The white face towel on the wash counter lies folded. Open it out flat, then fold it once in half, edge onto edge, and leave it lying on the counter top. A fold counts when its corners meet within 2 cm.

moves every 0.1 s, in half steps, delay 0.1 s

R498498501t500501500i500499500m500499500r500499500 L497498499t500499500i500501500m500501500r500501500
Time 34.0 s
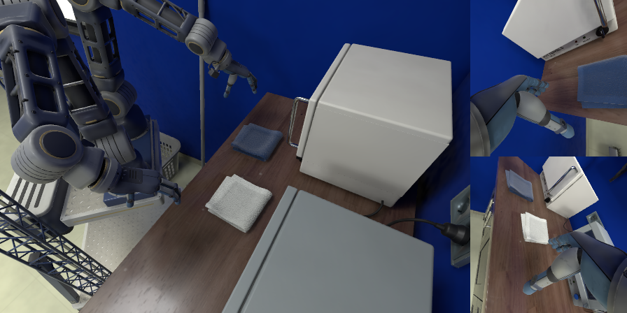C548 R455612320500600500597500525081t513490603i518589604m503590605r489590602e402538380 L505614424500600500403500475081t513510603i518411604m503411605r489410602e405539438

R507502510500492500500t500504501i500498501r500498500 L499500494500508500500t500496501i500502501r500502500
R522508523500480500500t500513503i500493502m500496500r500496500 L503504483500518500500t500487503i500507502m500504500r500504500
R537514535500472500500t500502501i500497501 L504510476500526500500t500498501i500503501
R545516543500466500500t500500501m500499500r500499500 L506510471500532500500t500499500m500501500r500501500
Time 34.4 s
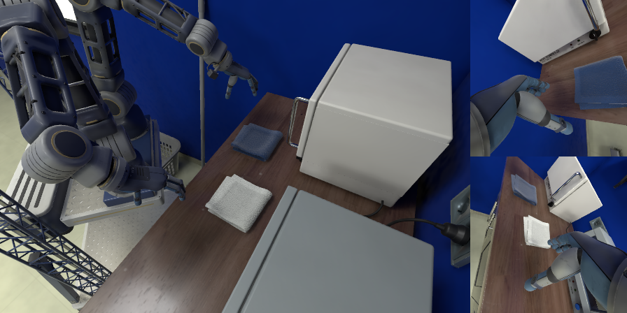C548 R459614323500600500594500534077t513497605i518585606m503587605r490587602e402538379 L506615422500600500401500483077t513503605i518415606m503413605r490413602e406539438

R549516545498462501500t500501500i500499500m500499500r500497500 L507510468500536500500t500499500i500501500m500501500r500503500
R549516545498462501500t500516502i500492502m500496501r500495500 L507510468499536498500t500482502i500509502m500505501r500505500
R549516545500462500500t500503500i500496500m500495500 L506512466499536498500t500499500i500504500m500505500
R549516545501462502500t500500499r500496500 L506512466500536500500t500502499m500505500r500505500
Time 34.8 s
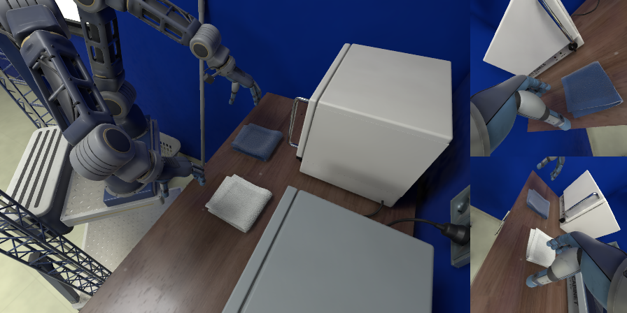C548 R471618334499600499579501561064t513504606i518579607m503583606r490582602e407538374 L508618414500600500401500513063t513495607i518422607m503418606r490418602e410540439

R548518543500462500500i500502498m500496499r500496500 L507512468500536500500t500507498m500504500r500504500
R545518543500462500500t500500499i500500499m500495500r500496500 L505512469500536500500t500501499i500501499m500505500r500504500
R543518543498462501500t500503499i500497499m500495500r500496500 L505514469500536500500t500498499i500502499r500504500
R543520543498462501500t500502500i500498500m500499500r500496500 L506516471500538500500i500503500m500505500r500504500
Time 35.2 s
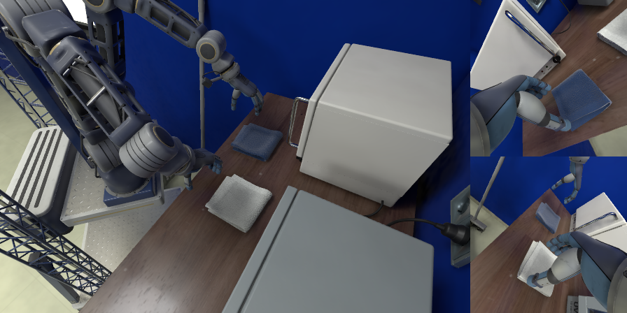C548 R480622342498600498561502579066t513501605i518579605m503578605r490578602e412538369 L510621408500600500406500535066t513501605i518422606m504422606r490422602e414541440

R542522540500462500500t500512500i500492501m500496500r500496500 L505516473500538500500t500497500i500505500m500505500r500505500
R538524537500462500500t500504500i500494500m500495500r500496500 L505516473500536500500t500495500i500505500m500505500r500504500
R537526535499462498500t500504500i500496500r500496500 L503520474500536500500t500495500i500504500m500505500r500504500
R537530535499462498500t500501500i500497500m500495500r500496500 L504520476499536498500t500496500i500505500m500504500r500504500
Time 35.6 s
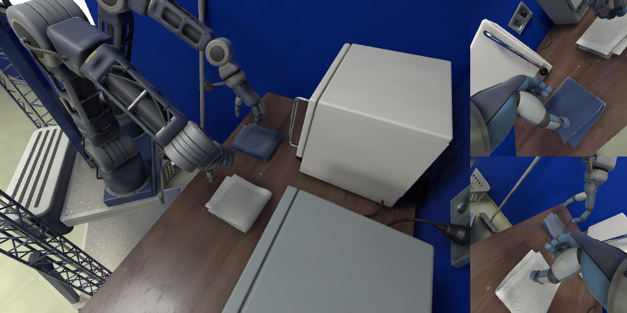C548 R490628352499600497533503594052t513508605i518572605m503573605r490572602e424540362 L511626401500600500421500562055t513495605i518427605m504429606r490428602e424545446

R536532533500464500500t500503500i500496500m500495500r500496500 L504522476499536498500t500496500i500505500m500504500r500505500
R534530533498464501500t500511499i500494500m500497500r500496500 L504522476500536500500t500496500i500505500m500504500r500504500
R531528532498466501500t501523496i500487498m500494499r500497500 L505520478500534500500t500496500i500505500m500504500r500504500
R527526529499468498500t500507499i500495499m500497499r500498500 L504518480500530500500t500496500i500503500r500502500
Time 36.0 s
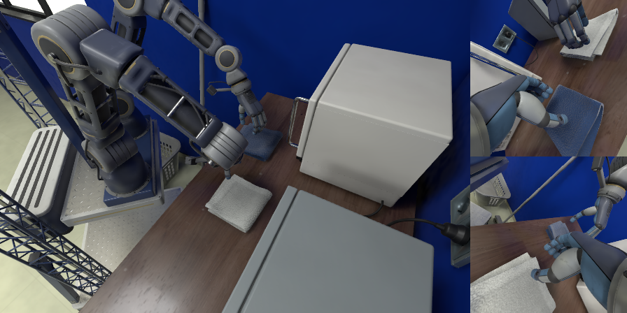C548 R498635359499600496507504600035t513519604i518564605m504568605r490568602e435544357 L513631396500600500440500580045t513491605i518433605m504434606r490433602e433550452

R518516518499478498500t500494501i500501500m500498500 L501512488500520500500t500495500
Ri500505501 Lt500490499i500505499m500503499
R498500501 L497500499t500499500i500501500m500500499
Rt500497500 Lt500501500i500499500m500499500
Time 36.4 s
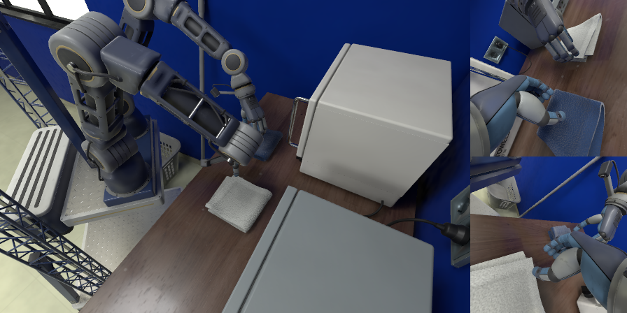C548 R501637361500600495497505600039t513515605i518565605m504566605r490567602e438546356 L513632395500600500448500585035t513484604i518437605m504436605r490434602e437552453

Lt500503500
Lt500501500
hold
R497496499 L496496500
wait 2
R496502500
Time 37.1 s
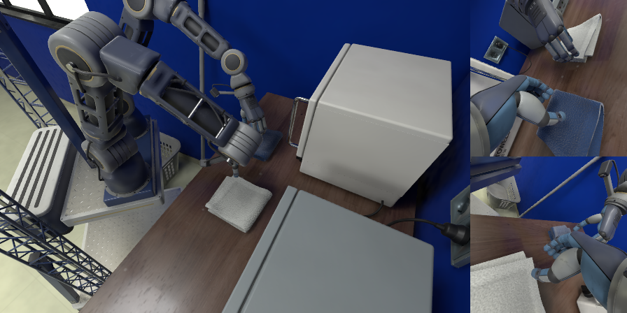C548 R501637361500600495497505600041t513513604i518565605m504566605r490567602e438546356 L513632395500600500447500585040t512487604i518435605m504435605r490434602e436552453

R494524501
R492548502
R491554504e520514477
R491546504t500501500i500499500m500499500r500496500e516514479
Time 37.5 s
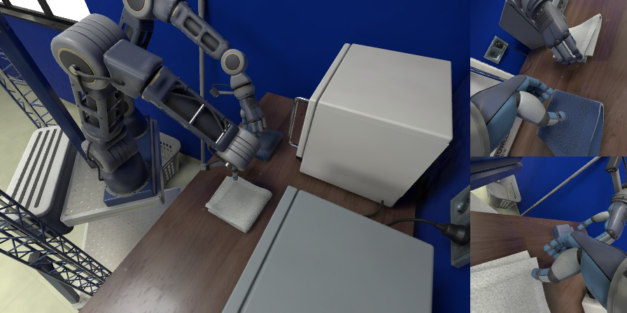C548 R500644361500600496497504600041t513513604i518565605m504566605r490567602e441548353 L513632395500600500447500585040t512487604i518435605m504435605r490434602e436552453

R495526498t500505500i500497500e512508488 L497498499
R497508495i500495500m500496500r500496500
R498498492504500500500t501505500i500495500m500495500r500496500
R497498490509500500500t500505500i500495500r500495500
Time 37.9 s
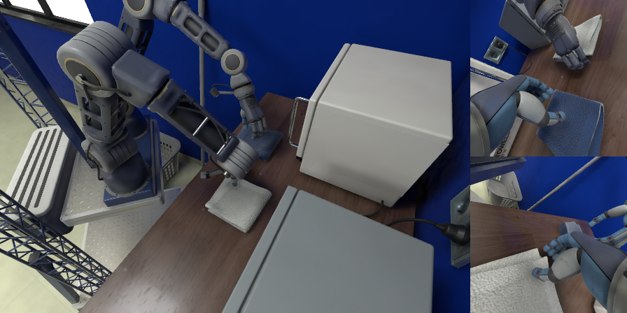C548 R499649361500600495497505600036t512515605i518563605m504565605r490563602e442549352 L513632395500600500447500585040t512487604i518435605m504435605r490434602e436552453

R499496489518500500500i500495500m500495500r500495500
R498494487525500501500t500504500i500495500m500496500r500495500
R498492487527500500500t500504500i500495500m500495500r500495500
R497490490522500500500t500504500i500494500m500495500r500495500
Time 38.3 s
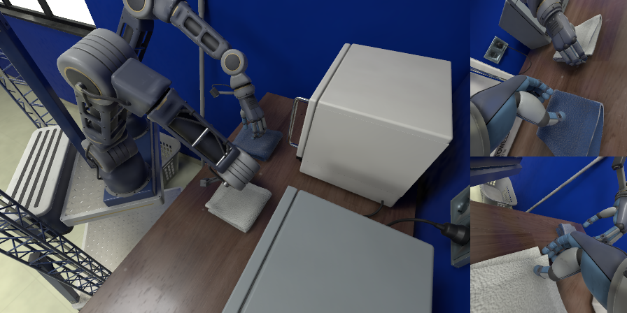C548 R499648359500600507497493600025t512520604i518557605m504558605r490557602e444551347 L513632395500600500447500585040t512487604i518435605m504435605r490434602e436552453

R497492490518500500500t500504500i500495500m500495500r500495500
R498494492512500501500t500504500i500496500m500495500r500496500
R497496495t500504500m500496500
R497498499502500499500t501500500m499500500r500496500
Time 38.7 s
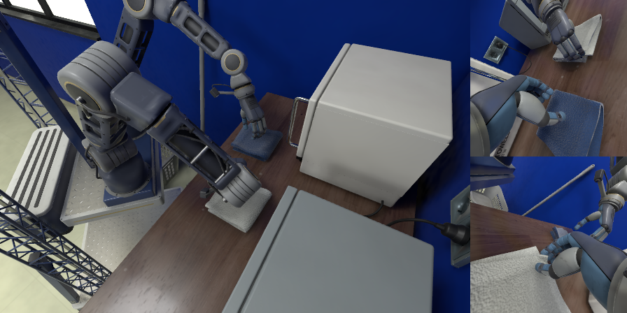C548 R499646357499598520498480598013t512526604i518550606m504552605r490551602e445554342 L513632395500600500447500585040t512487604i518435605m504435605r490434602e436552453

Rt501505499i500495499m500499500r500494500
R498498501t501511497i500492498m500497499r500494500
Rt501514496i500491497m500496499
R499492498498502501500t501511496m500496498
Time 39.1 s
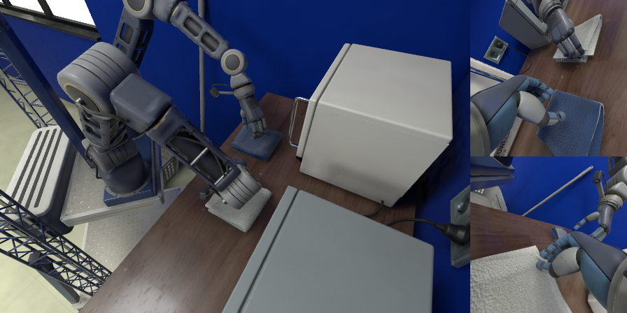C548 R499646357499598521498479598003t513532603i518545605m503550605r490545602e445554342 L513632395500600500447500585040t512487604i518435605m504435605r490434602e436552453

R496468487491512500500i499493498m500497499r500498500 L496498497
R493442472484524499500 L492500493500502500500
R488438461487534500500t501509497 L488500484500504500500
R483448457494538501500m500497499r500499500 L484502477500506500500
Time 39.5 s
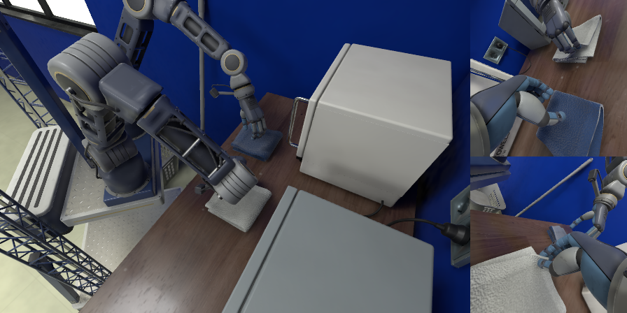C548 R498638353502599513509487599002t513532603i517545605m503548604r490543602e437548348 L512632394500600500448500586040t512487604i518435605m504435605r490434602e436552452

R478458455498538501500t501511496i500493497r500499500 L476502465499508498500
R475464454500538500500 L469502455499508498500
R474474455502538499500 L465502446499510498500
R472482456500540500500 L462506441500512500500t500501500i500499500r500499500
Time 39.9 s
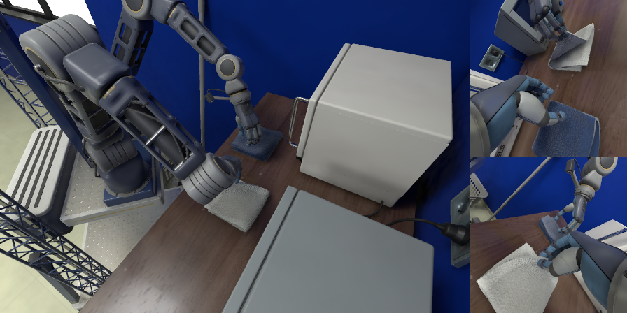C548 R495631345504599511534488593001t512532603i518545605m503547604r490542602e430544351 L508633387501600500452500588040t512487604i518435605m504435605r490434602e436551451

R469486455500540500500 L458516432498514501500
R471490454500540500500 L453528425497514499500m500499500
R472494456500538500500 L451532426499514498500
R472494460500538500500 L455530431499514498500
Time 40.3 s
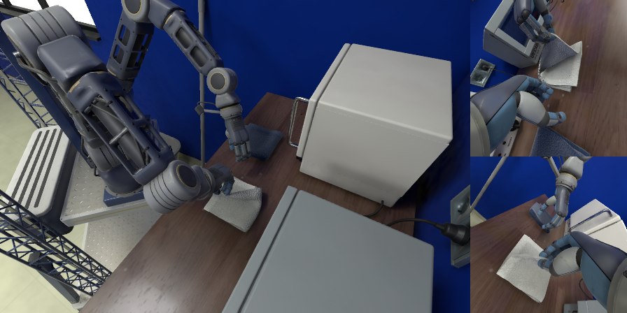C548 R489628333508599509562488577001t512533603i518545605m503548604r490542602e422541355 L498638370501600499462502593041t512487604i518434605m504434605r490433602e439553443

R475496468500538500500 L463522442498512501500
R481498476500534500500 L473512458498508501500
R489498486500520500500 L485504478499504498500
R496498495500508500500 L492500493
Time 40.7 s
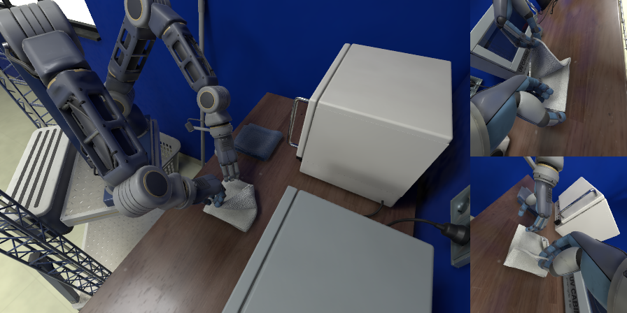C548 R485628327510599508579488560001t512533603i518545605m503548604r490542602e418540357 L492642360500600498469502595041t512487604i518434605m504434605r490433602e441554439

hold
L498498501
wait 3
L499498503
hold
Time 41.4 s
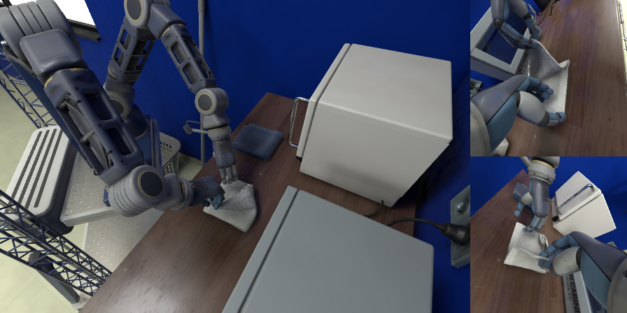C548 R484628327510599507581488557001t512533603i518545605m503548604r490542602e418540358 L491642359501600498470502595041t512487604i518434605m504434605r490433602e441554439

hold
R498498501
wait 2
L498512501
L498528501
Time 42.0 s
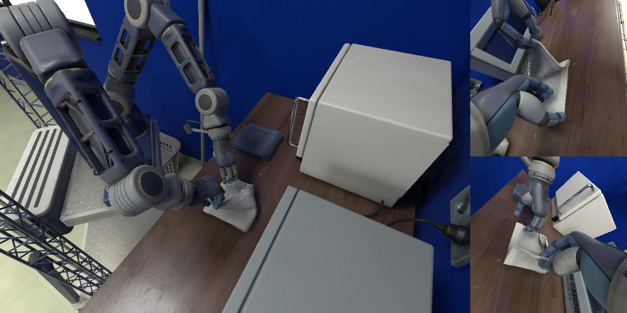C548 R485628327510599507581488558001t512533603i518545605m503548604r490542602e418540358 L491642359501600498470502595041t512487604i518434605m504434605r490433602e441554439

L498534501
R496498502 L495530503t500501500i500499500
R479498508 L474520515
R455498517 L449508532500498500500m500499500r500499500
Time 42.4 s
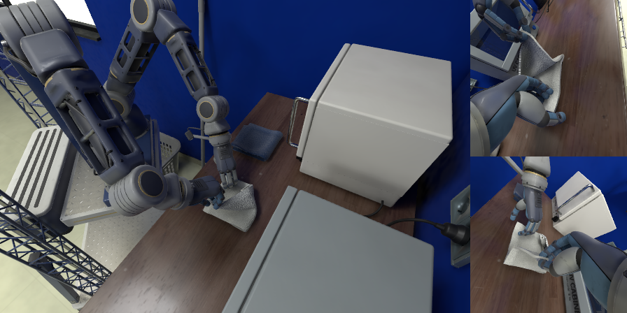C548 R483628327510599507581488558001t512533603i518545605m503548604r490542602e417540359 L490649360501600498470503595042t512488604i517433605m504433605r490433602e444556440

R442498522 L431502540
R440500523 L427502542498498501500t500499500r500501500
R444500523 L429504541496500500500i500501500m500502500r500501500
R450498520 L433504541493506499500t500498500i500503500m500503500r500502500
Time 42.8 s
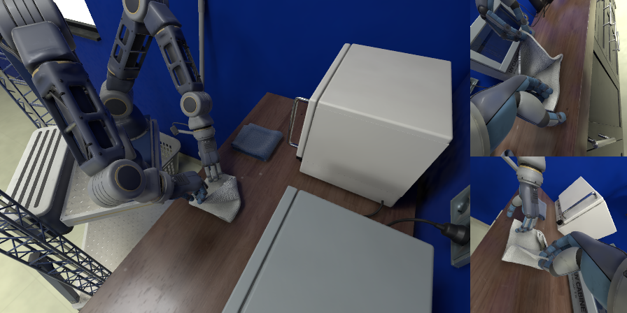C548 R473628331510599507581488557001t512533603i518545605m503548604r490542602e413538364 L477649367502600496468504595043t512488604i517433605m503432605r490433602e438552446

R466498512 L449508532485510496500t500496500i500502500m500501500r500505500
L468510522475512494500t500498500i500502500m500502500r500502500
L482510513470512493500t500497500i500502500m500501500r500505500
L490510507468510493500m500502500r500502500
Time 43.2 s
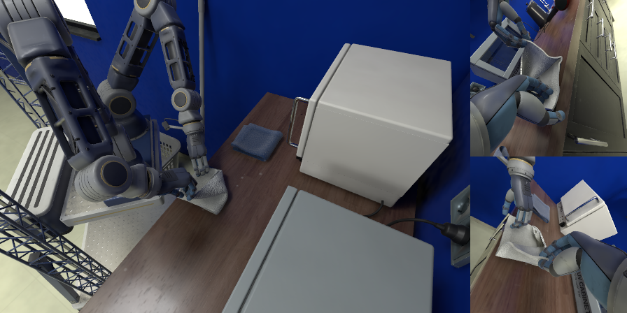C548 R467628334510599507581488558001t512533603i518545605m503548604r490542602e409538369 L469651373505598482475519595039t512485604i517434605m503434605r490435602e440557463

L496506502471512494500t500498500i500505500m500504500r500503500
L500504500476518496500t500496500m500504501r500504500
L501502497483520497500t500496500i500505500m500504501r500504500
L502502495490516498500t500496500i500505500m500504500r500505500
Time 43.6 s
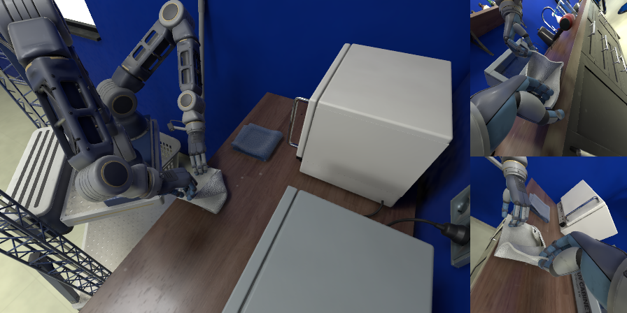C548 R467628334510599507581488558001t512533603i518545605m503548604r490542602e409538369 L469651372506592462486538591032t513482604i517437605m503437605r490439602e451576482

L501498493503510501500t500496500i500505500m500505500r500504500
L498492492517504503500t500496500i500505500m500505500r500505500
L497488490523500502500t500496500i500505500
L499488489523498502500t500496500i500505500m500504500r500505500
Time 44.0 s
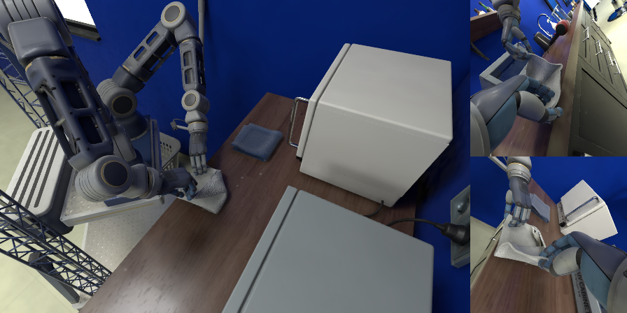C548 R467628334510599507581488558001t512533603i518545605m503548604r490542602e409538369 L469650371503594466491534594023t513478604i517442605m503443605r490445602e452577481

R498498501 L500488491519500502500t500496500i500506500m500504500
L498488492516500501500t500496500i500506500m500504501
L499492494512500501500t500498500i500503500m500502501r500502500
L498494496t500495499i500504499m500501500r500504500
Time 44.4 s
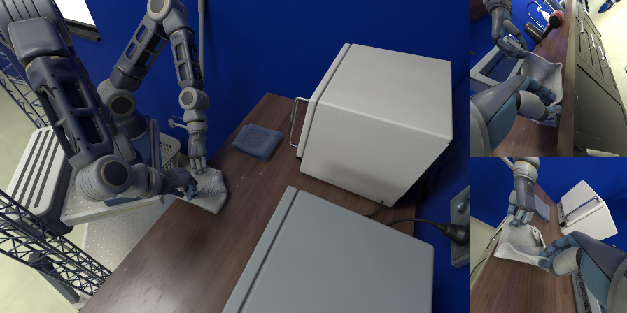C548 R467628334510599507581488558001t512533603i518545605m503548604r490542602e409538369 L469648370502598480490520597012t513473605i517449606m503448606r490449602e446563468

Lt501489497i500507498m500503499r500505500
Lt501486495i500508497m500504498
Li500506498
R497498499 L497496499t501491497i500506498m501503499r500502500
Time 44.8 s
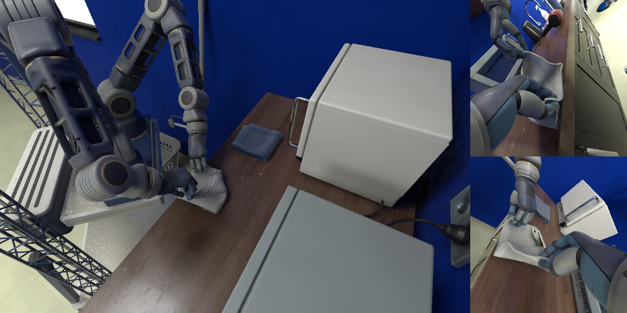C548 R467628334510599507581488558001t512533603i518545605m503548604r490542602e409538369 L470648370502598480490520598002t513466603i518453604m503451604r490454602e446563468

R491494486500506500500 L503474496500494500500r500501500
R482488473501514497500 L511442490500484500500
R475484459501520497500 L520426481502476499500t501491497r500501500
R471480450501524497500 L526424476503470501500i499507498m500502500
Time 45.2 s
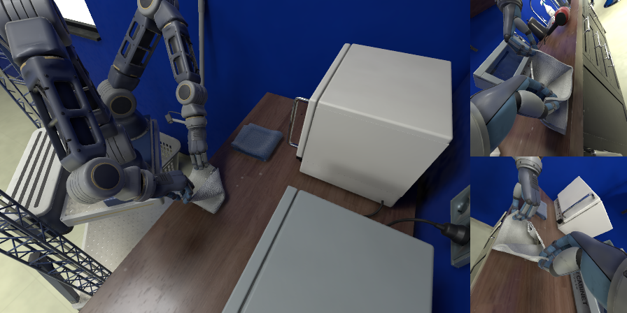C548 R465626330511599507584487552001t512533603i518545605m503548604r490542602e409538369 L472640368503598481483520597001t513465603i518453605m504452604r490455602e441559466

R469478442501528497500 L534430470503466501500
R467478441502530495500 L539434466502464499500m500503499r500501500
R467478441500530496500 L539440466502466499500t501490496i500508497r500501500
R469480446501528497500 L536444469502468499500
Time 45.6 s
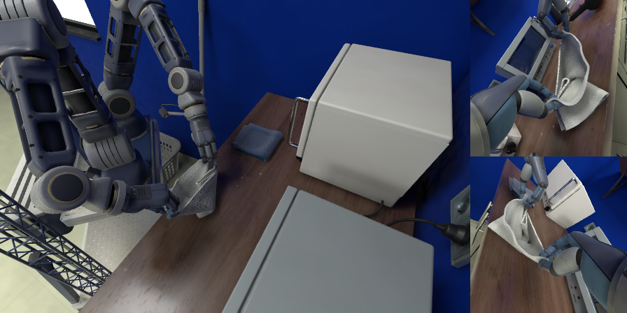C548 R459622317515599505593484533001t511533603i518544605m503548604r490542602e408538369 L480626362508598484460518590000t513465603i517453605m504452605r490456602e427547453

R480486463501518497500 L522462481500478500500r500501500
L507482492
L500498500
hold
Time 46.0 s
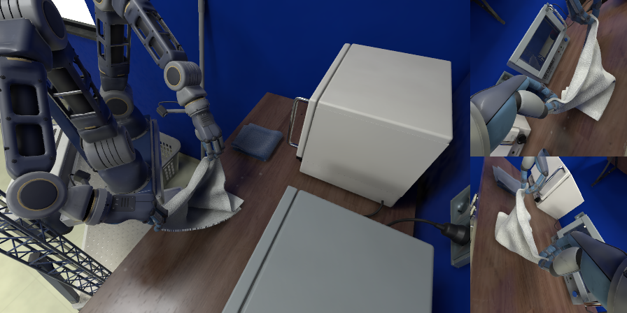C548 R456620311517598504596482523001t511533603i518544605m503548604r490542602e407538368 L484620358509598485448518584000t513465603i518453605m504452605r490457602e420543443

hold
hold
hold
hold
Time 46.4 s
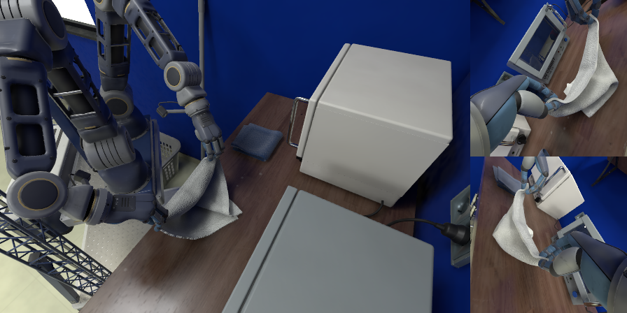C548 R456620311517598504596482523001t511533603i518544605m503548604r490542602e407538368 L484620358509598485449518584000t513465603i518453605m504452604r490457602e420543443

hold
hold
hold
hold
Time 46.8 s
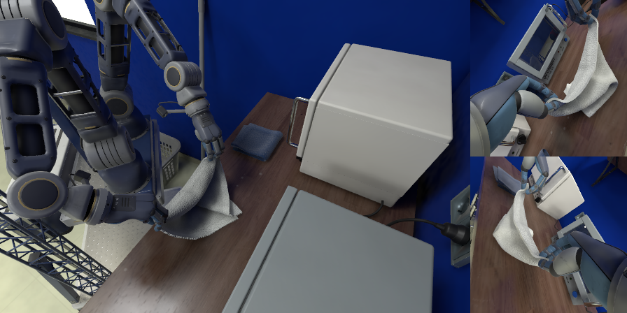C548 R456620311517598504596483523001t511533603i518544605m503548604r490542602e407538368 L484620358509598485449518584000t513465603i518453605m504452604r490457602e420543443

hold
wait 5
R519466484501510497500 L522466490499492498500
R540432467502520495500 L548432479496482497500
R550416460501526493500 L558414472494478496500
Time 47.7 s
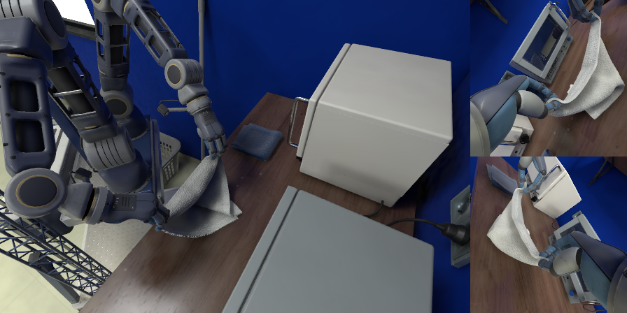C548 R461613308519598504597481516001t511533603i518544605m503548604r490542602e407538369 L489613356511598485444519580000t513465603i518453605m504452604r490457602e418542439

R551414459501526493500 L560414473493476495500
R555414458498526492500 L562414472495478494500
R556416455498526492500 L565416469495480494500
R560422455499526489500 L568422467494482492500
